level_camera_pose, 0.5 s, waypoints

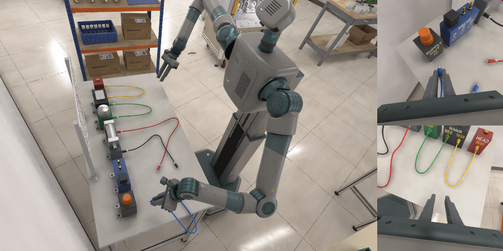R -29 1024 1240, -39 87 -29, -60 0 80, 30. L 13 1059 397, -48 87 10, 19 0 98, 13. Base. Camera 1153, 13 76 63, 99 -16 0
R493756560461587471440500580030 L503765349452587510519500598013 B500500500

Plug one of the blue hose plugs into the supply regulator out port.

L499767356453587485470500595006
